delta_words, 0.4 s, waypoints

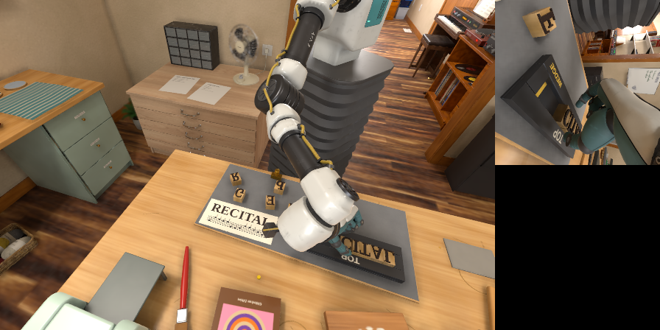R 249 506 266, 61 75 -23, 34 1 94, 31, tips 15 15 124, 15 78 125, 7 44 67, -10 42 59, -22 41 53. Base. Camera 559, 2 70 71, 100 -2 0

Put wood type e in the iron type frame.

R left 11 up 24 away 7 tipaway 3 cw 13 tipleft 13 open 1t500500500i500501500m500500507r500499506l501497505 B500500500
